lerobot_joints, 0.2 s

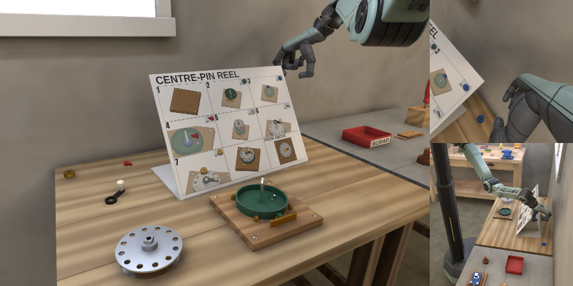R joints 60 42 64 31 -84 -54, 529 -540 220, 2 0 -100, 100 -5 2, 26, tips 22 25 128, 22 88 130, 8 53 89, -13 48 80. Torso joints 729. Base. Camera 122 365 365, 59 -72 -37, -77 -63 1
{"j1.pos": 59.9, "j2.pos": 42.4, "j3.pos": 63.7, "j4.pos": 31.4, "j5.pos": -84.3, "j6.pos": -54.2, "grip.pos": 23, "thumb_x.pos": 22.0, "thumb_y.pos": 24.9, "thumb_z.pos": 128.4, "index_x.pos": 22.1, "index_y.pos": 87.8, "index_z.pos": 130.3, "middle_x.pos": 7.7, "middle_y.pos": 52.5, "middle_z.pos": 89.4, "ring_x.pos": -13.5, "ring_y.pos": 48.3, "ring_z.pos": 79.8, "t1.pos": 728.8, "forward.pos": 0.0, "left.pos": 0.0, "turn_left.pos": 0.0}

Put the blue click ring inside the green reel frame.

{"j1.pos": 58.4, "j2.pos": 47.7, "j3.pos": 52.4, "j4.pos": 32.5, "j5.pos": -79.8, "j6.pos": -58.7, "grip.pos": 23, "thumb_x.pos": 22.0, "thumb_y.pos": 24.6, "thumb_z.pos": 128.5, "index_x.pos": 22.0, "index_y.pos": 87.9, "index_z.pos": 130.1, "middle_x.pos": 7.6, "middle_y.pos": 52.6, "middle_z.pos": 89.5, "ring_x.pos": -13.5, "ring_y.pos": 48.3, "ring_z.pos": 79.4, "t1.pos": 728.9, "forward.pos": 0.0, "left.pos": 0.0, "turn_left.pos": 0.0}
